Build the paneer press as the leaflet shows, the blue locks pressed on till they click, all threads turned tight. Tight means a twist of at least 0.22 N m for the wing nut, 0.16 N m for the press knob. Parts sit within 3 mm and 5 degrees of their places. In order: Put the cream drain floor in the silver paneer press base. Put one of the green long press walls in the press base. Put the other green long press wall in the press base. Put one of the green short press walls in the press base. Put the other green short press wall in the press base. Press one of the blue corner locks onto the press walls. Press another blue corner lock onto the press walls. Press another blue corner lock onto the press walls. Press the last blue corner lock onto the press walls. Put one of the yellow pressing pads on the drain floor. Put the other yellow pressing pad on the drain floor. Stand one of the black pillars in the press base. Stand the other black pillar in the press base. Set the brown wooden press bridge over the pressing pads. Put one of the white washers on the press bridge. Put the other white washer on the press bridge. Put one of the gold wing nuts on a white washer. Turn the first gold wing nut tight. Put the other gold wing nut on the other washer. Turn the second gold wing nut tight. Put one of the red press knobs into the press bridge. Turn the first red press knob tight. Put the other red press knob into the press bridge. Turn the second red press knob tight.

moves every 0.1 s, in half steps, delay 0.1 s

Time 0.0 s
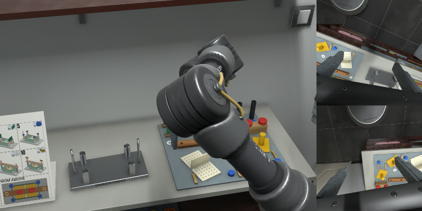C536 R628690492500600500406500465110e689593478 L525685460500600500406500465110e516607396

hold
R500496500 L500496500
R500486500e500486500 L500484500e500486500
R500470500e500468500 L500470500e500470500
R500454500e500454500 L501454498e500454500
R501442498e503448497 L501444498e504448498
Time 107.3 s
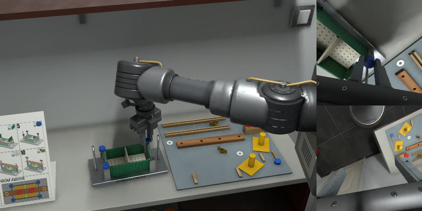C536 R652658522500600500400500501110e704561487 L489751535500600500572500570023e485650483

hold
hold
hold
hold
hold
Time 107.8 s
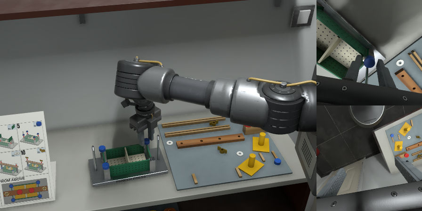C536 R652658522500600500400500501110e704561487 L489751535500600500571500570035e484650483

L500492500
L500476500
L509466505
L524470510500502500500
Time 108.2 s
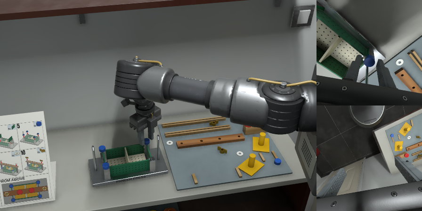C536 R652658522500600500400500501110e704561487 L488749535500600500572500570035e484649482

L550482520500506500500
L578492531500508500500
L603498540500510500500
L619504541500512500500e537498570
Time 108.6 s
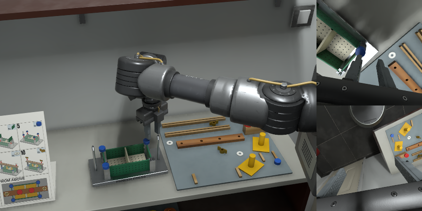C536 R652658521500600500400500501110e704561487 L497745539500600500574500568035e486648485

L625508535500512500500
L629510530500512500500
L632514522500512500500
L632516516500512500500
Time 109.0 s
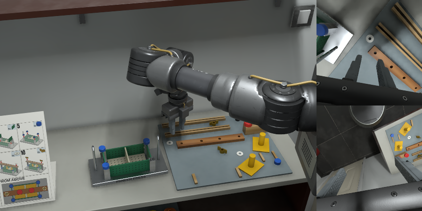C536 R652658522500600500400500501110e704561487 L520746546500600500578500562035e493649499

L633518506500514500500
L632518499500512500500e566518567
L633520489500512500504e572514567
L631520482500512500500
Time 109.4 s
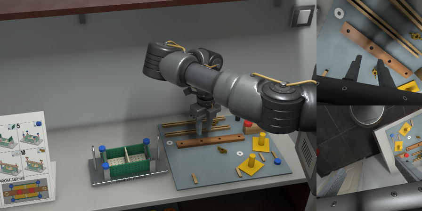C536 R652658522500600500400500501110e704561487 L548750547499600500584500555035e508653515

L631520476501514498500
L628520466499512497500
L626520459500512500500
L624520452500512500500
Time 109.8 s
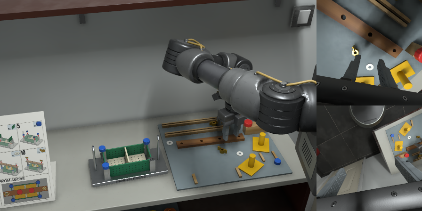C536 R652658522500600500400500501110e704561487 L570753543500600500588500548039e519656523

L621520444500512500500
L616518439500512500500e601528537
L606516439500512500500e597524531
L589514444500510500500e596510527
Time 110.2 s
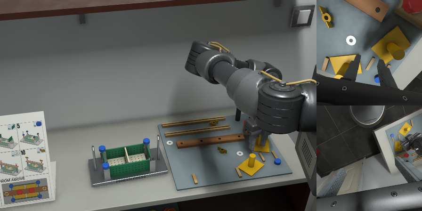C536 R652658522500600500400500501110e704561487 L593757533500600500591500541039e538663532

L564514456498508499500e576500520
L541510472e549496513
L522506484
L509502493
